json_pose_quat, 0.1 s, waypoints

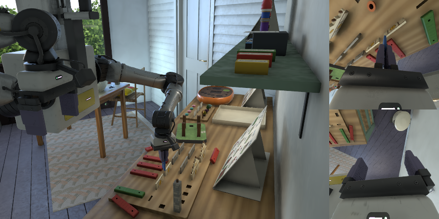R 312 -413 501, 0 0 -100, 0 -100 0, 94. L 390 98 132, 0 0 -100, -83 -55 0, 5. Base. Camera 664 -821 690, -26 91 -34, 96 27 -2
{"right": {"position": [0.312, -0.413, 0.501], "rotation": [0.000, -1.000, 0.000, 0.000], "gripper": 0.094}, "left": {"position": [0.390, 0.098, 0.132], "rotation": [0.002, 0.880, -0.474, -0.001], "gripper": 0.005}, "base": [0.000, 0.000, 0.000]}

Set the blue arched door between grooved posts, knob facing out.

{"right": {"position": [0.312, -0.413, 0.500]}, "left": {"position": [0.394, 0.138, 0.140], "rotation": [-0.002, 0.929, -0.371, -0.001], "gripper": 0.000}, "base": [0.000, 0.000, 0.001]}
